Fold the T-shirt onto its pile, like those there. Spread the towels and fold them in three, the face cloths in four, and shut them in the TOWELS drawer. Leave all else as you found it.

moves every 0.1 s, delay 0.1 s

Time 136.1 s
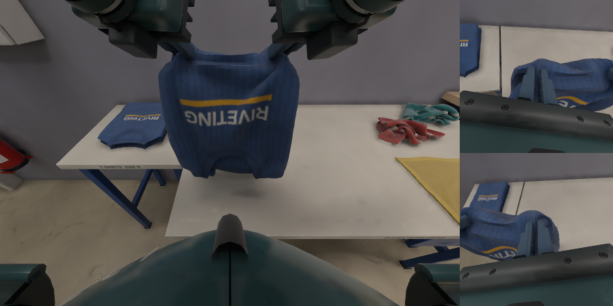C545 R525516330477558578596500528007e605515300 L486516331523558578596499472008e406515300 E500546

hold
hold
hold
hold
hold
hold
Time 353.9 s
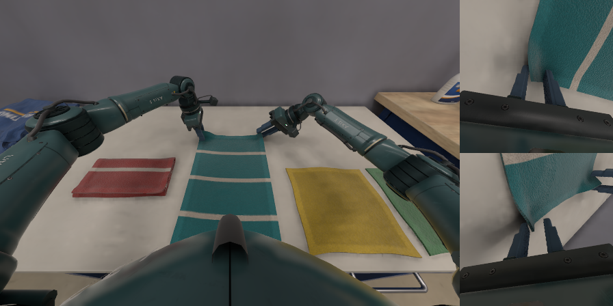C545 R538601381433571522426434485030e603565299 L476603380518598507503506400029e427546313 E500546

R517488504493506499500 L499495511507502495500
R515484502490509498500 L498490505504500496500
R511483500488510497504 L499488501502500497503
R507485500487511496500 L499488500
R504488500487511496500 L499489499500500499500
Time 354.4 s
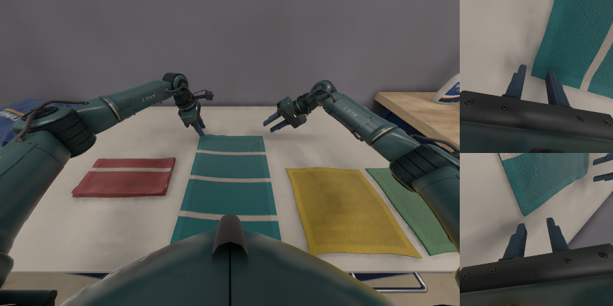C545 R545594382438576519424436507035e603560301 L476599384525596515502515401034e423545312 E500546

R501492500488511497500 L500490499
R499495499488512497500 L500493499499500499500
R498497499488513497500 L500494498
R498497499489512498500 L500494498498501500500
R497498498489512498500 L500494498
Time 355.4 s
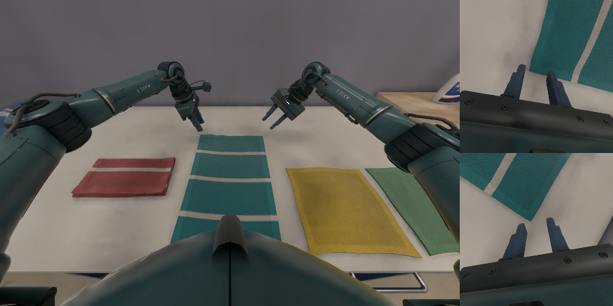C545 R543589381453588510436458565035e598551306 L476592382527596510500510401037e423542312 E500546

R497499498491514497500 L499498499498500500500
R497500498492514497500 L500499499498501500500
R497500498491514497500
R498501498491514497500 L501500499498501500500
R498502498492515496500
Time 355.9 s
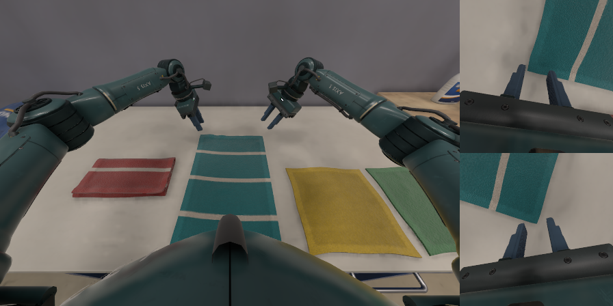C545 R541589380460592506455474585035e595548308 L476591382527596507499507400037e424542312 E500546

R498502499493515496500 L501500499499501500500
R498502499493515497500 L500501499499501501500
R498504498493516497500 L501501499498500501500
R499505498493516496500 L501502500498500500500
R499505499493515496500 L501502500499501500500
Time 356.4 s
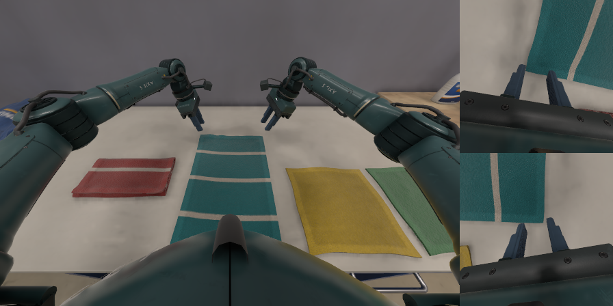C545 R540590379468595504481489597035e592547310 L476591381526596503498504400037e426541313 E500546

R499505499494514497500 L501503499499501500500
R499505499496513498500
R499504499497510498500 L501502500499500501500
R500503499497507498500
R500502500
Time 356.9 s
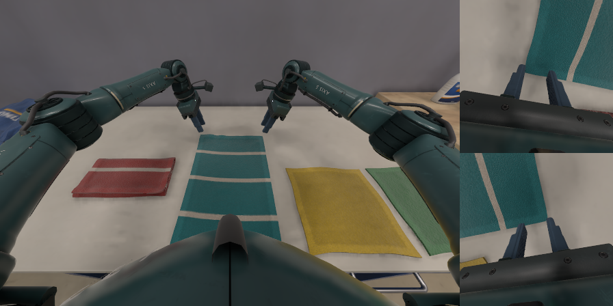C545 R540593378474596503503498600035e590547311 L477593381526597501497502400037e428542313 E500546

R500501500500501500500 L500500500
R500500500
hold
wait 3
R500499499
hold
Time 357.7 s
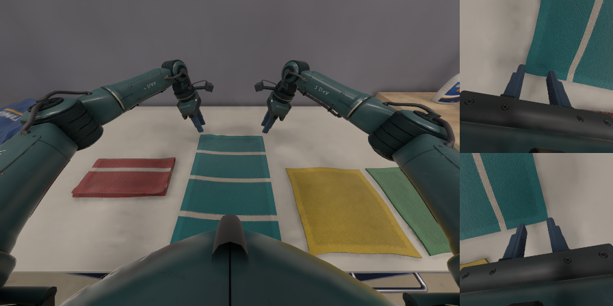C545 R540593378474597503505499600035e590547311 L477593381526597501497502400037e428542313 E500546

hold
hold
R499504500500500500473 L500503500500500500471
R499507500500500500478 L500507500499501500476
R499511501 L499511500
R499513501 L500513500
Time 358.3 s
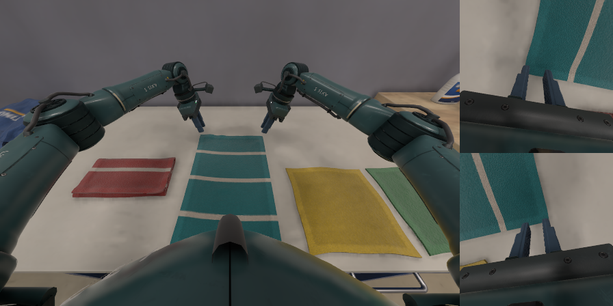C545 R540594378474597503505499600017e590547311 L476595381526597500497501400020e429543314 E500546

R498516500500500500511 L499515501500500500508
R497517500500499500519 L499516500500500500519
R497517500 L499516500
R498515500500500500505 L499514500499500500505
R499511501 L499511500
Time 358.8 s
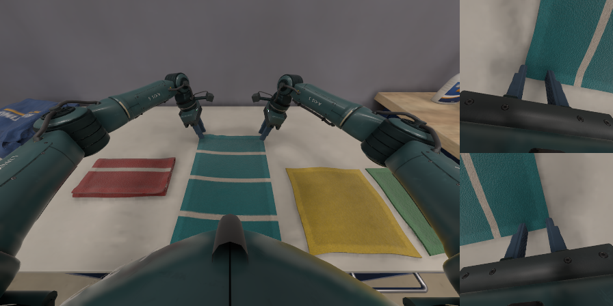C545 R539603378474597502504499600035e588551311 L476603381526597500496501400035e429546313 E500546

R499508501 L500507500
L500504500
hold
R501500500
hold
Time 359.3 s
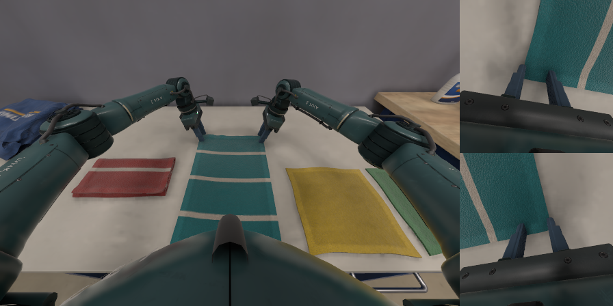C545 R538606379474597502505499600035e587553311 L476605381526597499496500400035e430548314 E500546

hold
R500502500 L500502500
R500503500 L500503500
R500504500 L500504500
R500505500 L500504500
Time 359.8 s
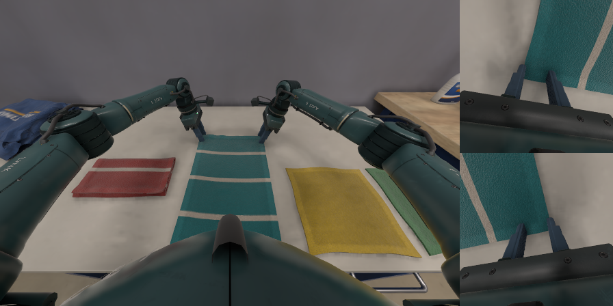C545 R539607379474597503505499600035e588553311 L476606381526597499496500400035e431548314 E500546

R500505500 L500504500
R500505500499500500500 L500505500
hold
R500505500500500500495 L500505500500500500495
R500505499 L500505499
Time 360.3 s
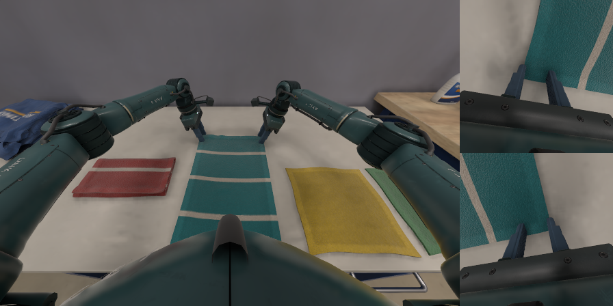C545 R539607379474597502505499600035e587553311 L476606382526597500496501400035e431548314 E500546

R500505498499500500490 L500506498500500500490
R500505498499500499490 L500505498
R500505497500500499490 L500505498500500500496
R500505497 L500506498
R500505498500500500490 L499506498500500500495
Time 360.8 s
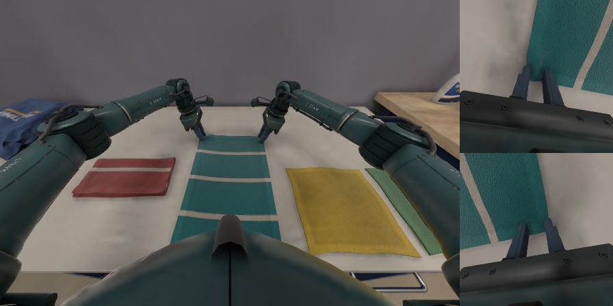C545 R538607378474597503505499600026e588553311 L476606381526597500496501400021e429548314 E500546

R500505498 L499505498
R500505498499500500490 L499506497499500500495
R500505498
R500505498500500500495 L499505498499500500497
R501505498 L499506497
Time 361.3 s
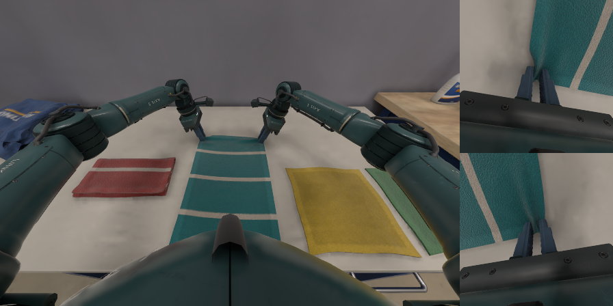C545 R538607377474597502505499600009e589553310 L476606380527596500496501400010e428549313 E500546

R501505498499500500497 L499506497500500501497
R501505498499500499500 L499505497
R501505498 L499506497
R501506497 L499506497499500500500
R501506497 L499505497
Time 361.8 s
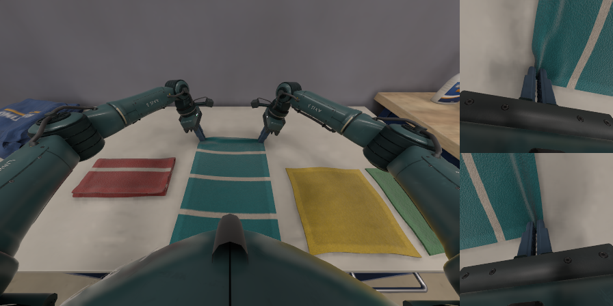C545 R538607376474597503505499600005e590554310 L476606379526596501496502400005e426549312 E500546

R501505497499500500490 L499505498499500500490
hold
R500506499 L499506499
hold
hold
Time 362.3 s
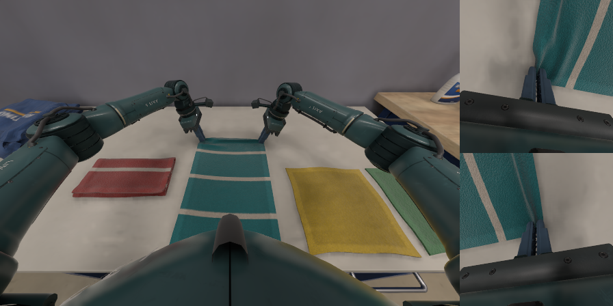C545 R538607375474596503505499600004e591554309 L476606378527596500496501400004e425549312 E500546

hold
R500501498499498499500 L499501499499499502500
R500496497498497498500 L499496497498498502500
R500488495498496498500 L499489495498497502500
R500481492499496499500 L499482493499497502500
R500478487501497499500 L499479488501499502500
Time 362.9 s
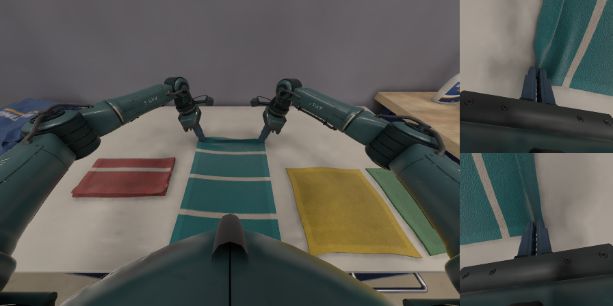C545 R538603373476597500501500600004e591552309 L476602376524597499500499400004e425547312 E500546

R500480483503499499500 L499480483503500501500
R500482480505500500500 L499482480505500500500
R500484478506500500500 L499484478506500499500
R500488477507500500500 L499488477507500500500
R499490476507500500500 L498491477507500500500
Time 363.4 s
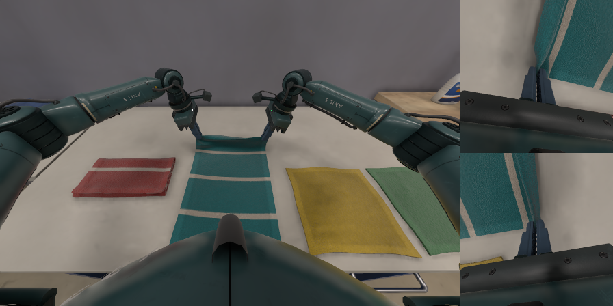C545 R538593364477597508499492600004e601549305 L475593366524597508500508400004e413543308 E500546

R499493474507500500500 L498493475507500500500
R500494474507500500500 L499494474508500500500
R500496473507499500500 L499496473508500500500
R500498473507499500500 L499498474507500500500
R500501474507500500500 L498500474507500500500
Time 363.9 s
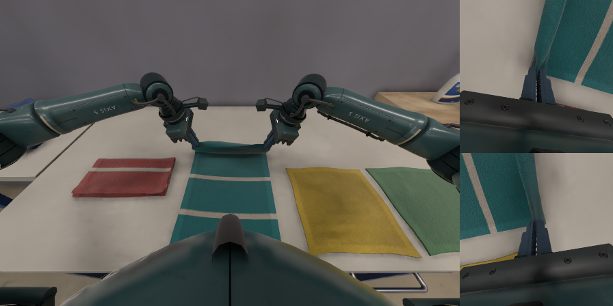C545 R537590350476595521499478598004e612549298 L475590353524595522500522402004e401541300 E500546

R500502474507500500500 L498502474507500500500
R500503474508500500500 L498504474507500500500
R500505474508500500500 L498505475507500500500
R500508476508500500500 L498508476508500500500
R500510477508500499500 L498510476509500501500
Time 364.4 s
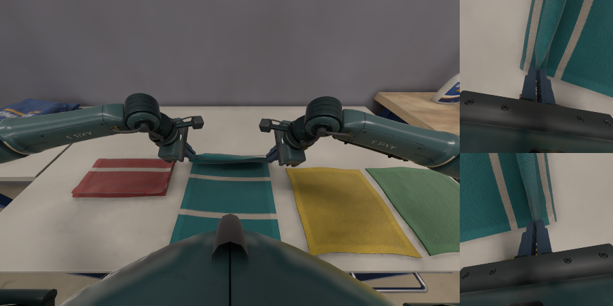C545 R537592336475591534499464593004e619550290 L474591339524591534500535406004e392543292 E500546

R500513478508500499500 L498513478509500501500
R500516480509500500500 L498516480509500500500e492507489
R501517485510501500500 L499518485510500500500
R501517490510501500500 L499517490510500500500
R501515495508500500500 L499515494508500500500
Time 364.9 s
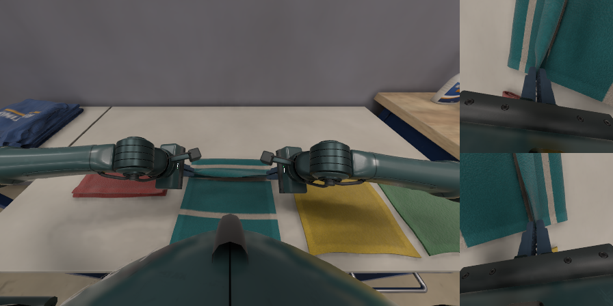C545 R537599326476584549499449586004e623555284 L474599328524584549500551414004e388547286 E500546

R500511497506500499500 L499511497505499500500
R501506499 L499507499503499501500
hold
R501501501500500500500
L499501501
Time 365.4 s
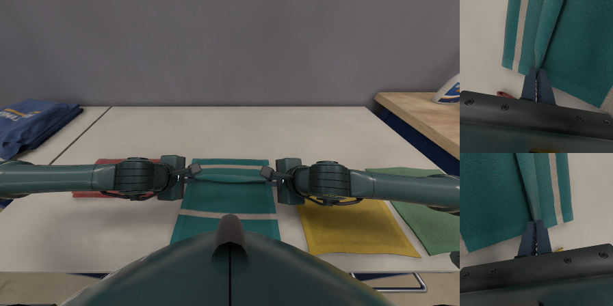C545 R536603324476580555499443582004e624559281 L474603327524580555500557418004e387551285 E500546

hold
R501501501500500499510 L499501501500500500510
R501500501500500499504 L499501500500500500504
R501499500500501500510 L499500500499500500509
R500499498499501500500 L500499498498500500500
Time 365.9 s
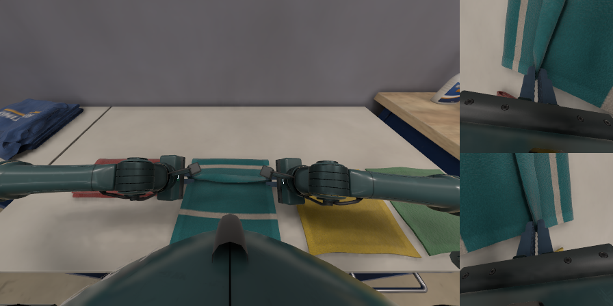C545 R537603324476580555499443582006e624559281 L474603327524580555500557418007e387551284 E500546

R500499496496500500514 L499499496496500500513
R499498490492500500500 L499499491492500499500
R500499485488500501500 L499499486488500499500
R499500482485499502500 L500500482485501498500
R500500482483499502506 L500499482483501498506
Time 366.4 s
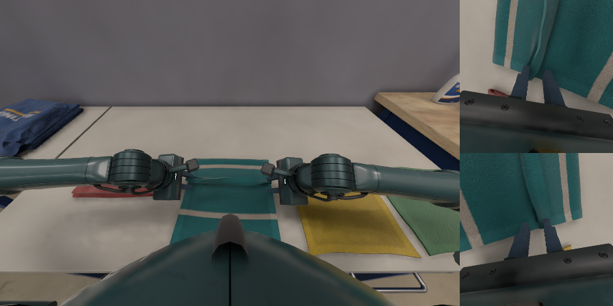C545 R537603319475587543500455589024e624557282 L473603322525587543500544410023e386549284 E500546

R500494485485499501500 L499494485484501498500
R501489490487499501504e499486505 L498488490487501499504
R501483495489500500500e499486507 L497483495489500500500
R501481498489500499500 L497481499490500501500
R500482502489500498500 L498482502489500502500
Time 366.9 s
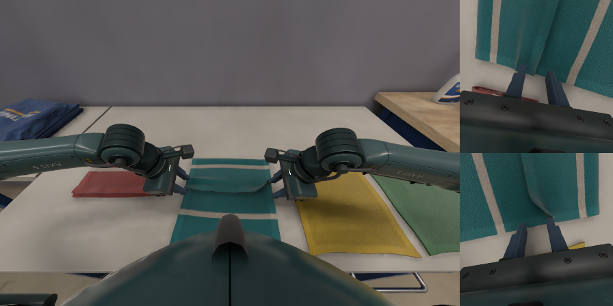C545 R537597313473594520500479598034e624552283 L472597316527594520500521402033e385545284 E500546

R499484505489500498500 L498485505488500502500
R499489506490500498500 L498489506490500502500
R499492505493500498500 L499492505493500502503
R499496502496500499500 L499496502e503495504
Le501496501
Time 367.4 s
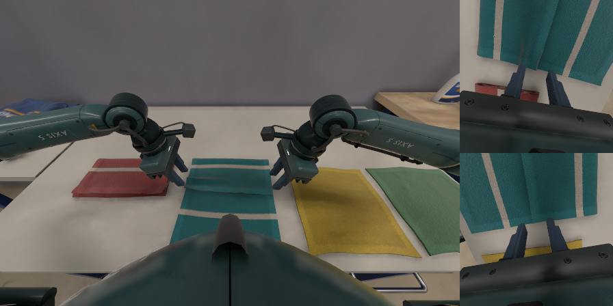C545 R536590316476597504500496600034e620548289 L472590318524597503500503400037e388541288 E500546

hold
hold
hold
hold
B495500500
B483500500
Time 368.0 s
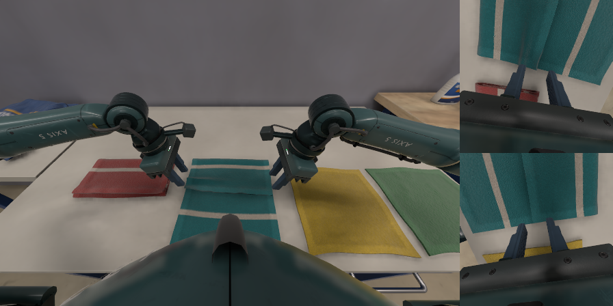C545 R536590315476597503500497600034e620549290 L471590318524597503500503400036e389540288 E500546

B467500499
B457500498
R500499499 B456500499
B465500499
B481500499
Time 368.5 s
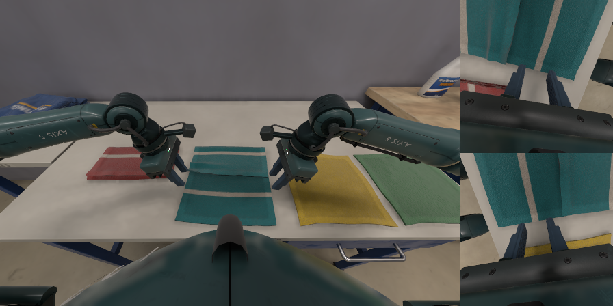C545 R536590316476597503500496600034e620549292 L471590319524597504500504400036e388540291 E500546

hold
hold
hold
hold
hold
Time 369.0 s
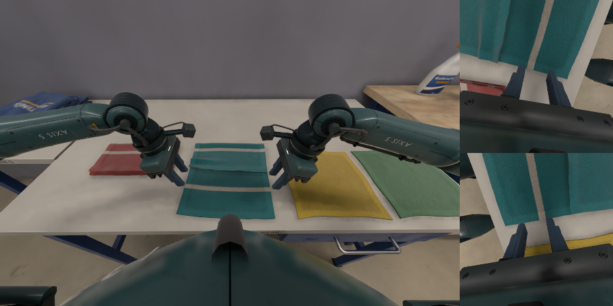C545 R536590316476597503500497600034e620549290 L471590318524597504500504400036e388540288 E500546

hold
R500502495 L500502495
R499504489499501499500 L500504489499501501500
R499506483499501498500 L500506482499501503500
R498507478498501497500 L500507478499501503500
R499508476498501497500 L500508476498501503500
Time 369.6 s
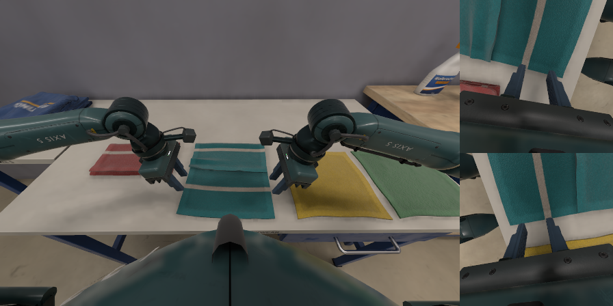C545 R536592311478597503501497600034e620549290 L471592314522597502499503400036e388541288 E500546

R499508477498501497500 L499508476498501503500
R499507481499501497500 L500506481499501503500
R499505486499501498500 L500505486499501502500
R499502493 L500503492
hold
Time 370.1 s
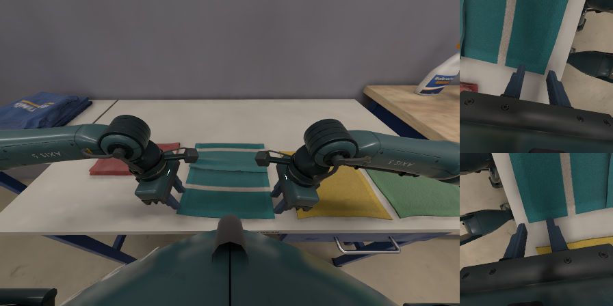C545 R535596301483598501502500600034e619551290 L471596303517598500497500400036e388542288 E500546

hold
R500500500
hold
hold
L500500501
R500501501
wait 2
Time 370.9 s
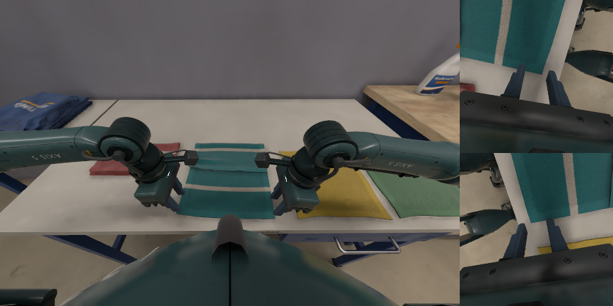C545 R535596300483598500503500600034e619551290 L471596303517598500497500400036e388542288 E500546

hold
R499503501 L500503501
R498507502 L500507502
R498511503 L500511503
R498514503 L500514503
R497516504 L500515503
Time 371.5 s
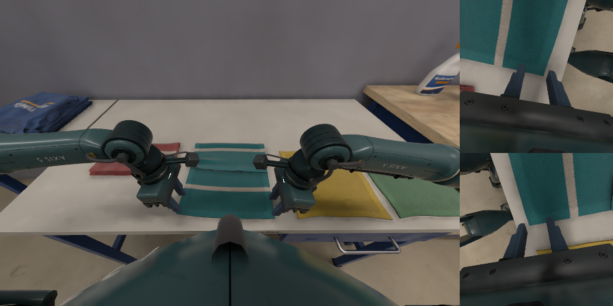C545 R535599301483599500502500600034e618553291 L471598304517599499497500400036e388544288 E500546

R497515504 L499515503
R498512503 L499512503
R498509502 L500509503
R499505501
L500502500500500500497
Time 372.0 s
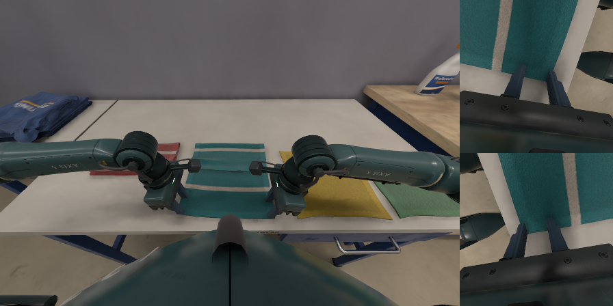C545 R533606303483599500502500600034e617556291 L471605305517598500497500400036e389547288 E500546

hold
hold
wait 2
R500500500500501500500
R500502500 L500502500500500500503
R500503500 L500503500
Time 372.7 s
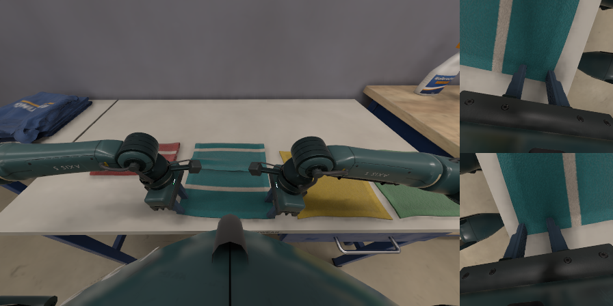C545 R533606303483599500503500600034e617556291 L471606305517598500497500400034e389547288 E500546

R500504500 L500503500
R500504500 L500504500500500500497
R500504500
hold
hold
